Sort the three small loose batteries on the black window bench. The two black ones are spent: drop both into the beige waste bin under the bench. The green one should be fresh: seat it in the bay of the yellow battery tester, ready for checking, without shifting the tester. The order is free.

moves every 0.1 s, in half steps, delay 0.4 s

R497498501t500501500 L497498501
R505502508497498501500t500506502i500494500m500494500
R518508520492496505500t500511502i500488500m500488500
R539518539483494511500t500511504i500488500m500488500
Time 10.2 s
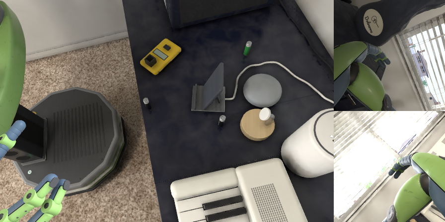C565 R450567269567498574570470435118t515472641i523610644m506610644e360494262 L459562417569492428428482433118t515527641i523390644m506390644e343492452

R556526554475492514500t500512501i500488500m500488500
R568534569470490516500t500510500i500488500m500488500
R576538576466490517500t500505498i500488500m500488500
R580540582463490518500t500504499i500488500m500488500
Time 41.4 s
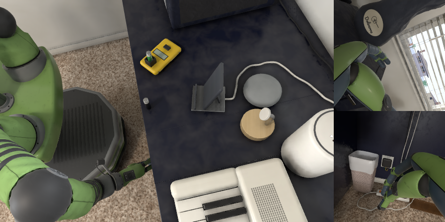C565 R452739301523587544595469511009t515528646i524551644m506552644e429608259 L459561417569492428428482433118t515527641i523390644m506390644e308553452

R536522561498520484500
R548528576495526479500
R556536593495530474500t500506500
R561540598493532474500t500507500i498496498m501496498
R565540602491532473500t500508500i498495498
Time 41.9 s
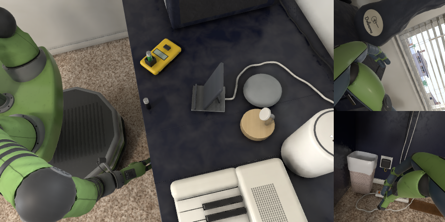C565 R454740304526586544594467508009t515528646i524551644m506552644e431611261 L459561417569492428428482433118t515527641i523390644m506390644e308553452

R570536602490530475500t500509500
R576534602490528477500
R580532599491524479500
R585530595490520481500
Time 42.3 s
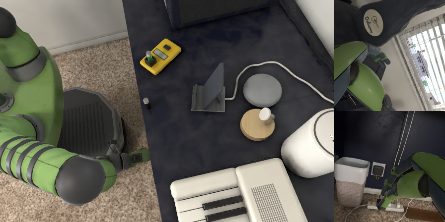C565 R465746319545582535589454493009t515528646i523551643m506552644e440627271 L459562417569492428428482433118t515527641i523390644m506390644e308553452

R589526590489516485500
R595524588490512487500
R598520585491508490500
R602516580492502493500
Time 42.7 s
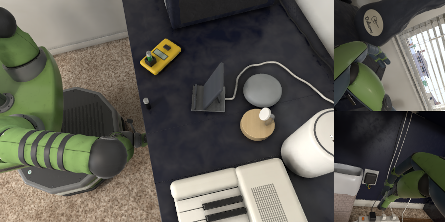C565 R479752336561576521579442482009t514529646i523552644m507553644e446643288 L459562418569492428428482433118t515527641i523390644m506390644e308553452

R606512575493498497500
R608508570494494500500
R611506567493492502500
R615502562494488504500
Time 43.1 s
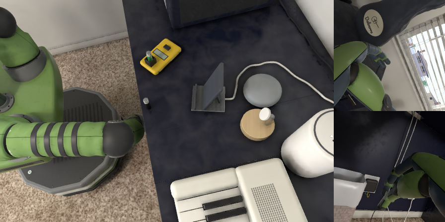C565 R497757351568572510572434479009t514529646i523552644m507553644e447653303 L459562418569492428428482433118t515527641i523390644m506390644e308553452

R619500559493484506500
R621496553495480507500
R620494551495478509500
R616492545495478509500
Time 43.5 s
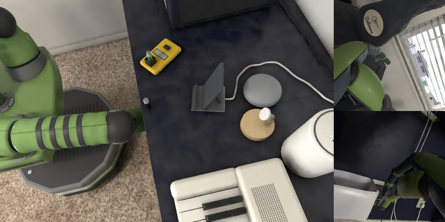C565 R517760364569572508572433484009t514529646i523552644m507553644e446658314 L459562418569492428428482433118t515527641i523390644m506390644e308553452

R604492540495480509500
R585494531495482507500
R562492524496486505500
R536494512
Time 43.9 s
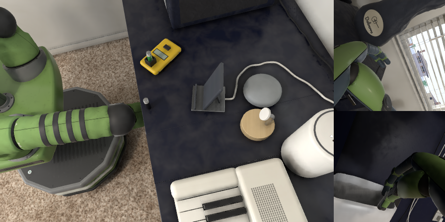C565 R538761374564576512576436494009t514529646i523552644m507553644e444663321 L459562418569492428428482433118t515527641i523390644m506390644e308553452

hold
Rt502508500m499495497
hold
hold
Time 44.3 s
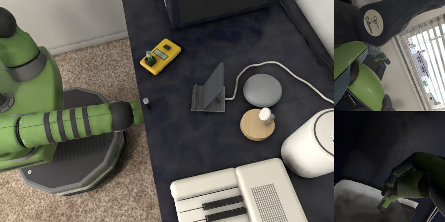C565 R554760381559579516580440505009t514529646i523552644m507553644e440672327 L459562418569492428428482433118t515527641i523390644m506390644e308553452

Rt500504500i500498499m500498499
Rt499500500i500499500m501500501
Rt499499500i500501500m501501500
Rt500498500i500502500m500502500
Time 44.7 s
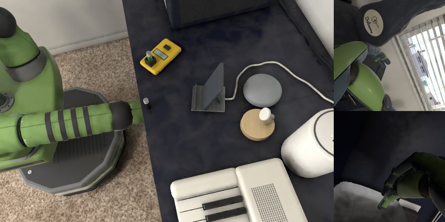C565 R557760382558580517580440506009t515528646i523552644m506552643e439674329 L459562418569492428428482433118t515527641i523390644m506390644e308553452

Rt500498500i500503499m500503499
Rt500497500i500503500m500503500
Rt500496500i500505500m500505500
Rt500497500
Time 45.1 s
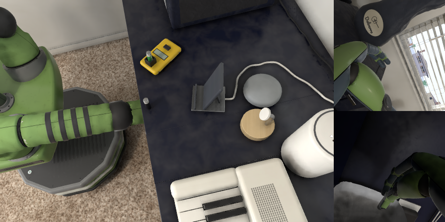C565 R557760382558579517580440506011t515527646i523552644m507553644e439674329 L459562418569492428428482433118t515527641i523390644m506390644e308553452

hold
hold
hold
hold
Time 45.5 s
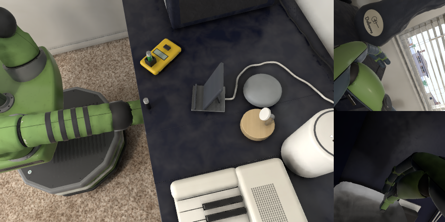C565 R557760382558579517580440506018t515524646i523556644m506557644e439674329 L459562418569492428428482433118t515527641i523390644m506390644e308553452

hold
hold
R487496490506496500500t500495500i500505500m500505500
R470496478513492501500t500492500i500507500m500507500
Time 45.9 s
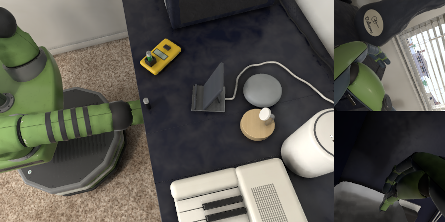C565 R557760382558579517580440506022t515523647i523559644m506560644e439674329 L459562418569492428428482433118t515527641i523390644m506390644e308553452

R451494460523488502500e534446412
R435494451528484505500e531446392
R420490441532480506500i500501500e526448373
R409484437534476507500
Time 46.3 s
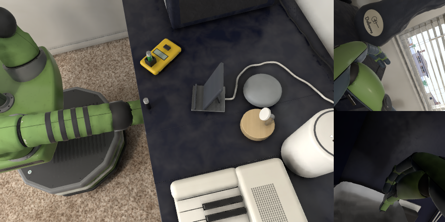C565 R556760382558579518580440506024t515522647i523560644m506561644e439674328 L459562418569492428428482433118t515527641i523390644m506390644e308553452

R400478431534474507500
R396472430529472507500
R394468429525470508500
R396462432518468509500
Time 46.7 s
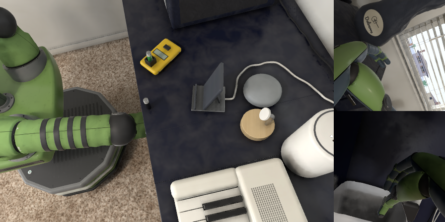C565 R545759374555576535580441504036t514515646i523566644m506567644e445664310 L459562418569492428428482433118t515527641i523390644m506390644e308554452

R397456434512468509500
R399450440505470508500
R401444440502470507500
R402440443496470505500
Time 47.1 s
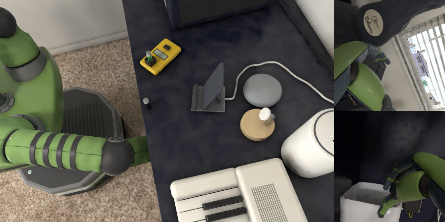C565 R526755364545570556582443506037t514515646i523566644m506567644e445655287 L459562418569492428428482433118t515527641i523390644m506390644e308554452

R403436445492468503500
R404432448487468501500
R405428451483468500500
R407424451480470497500
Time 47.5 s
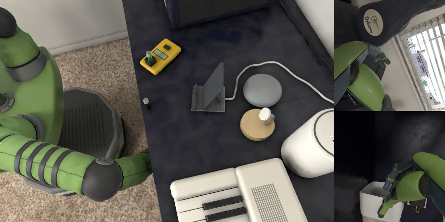C565 R507746353530569566582446519037t514515646i523566644m506567644e442642271 L459562417569492428428482433118t515527641i523390644m506390644e308554452

R407422453479470494500
R408418454478470491500
R410416455478472491500
R416410457478474489500
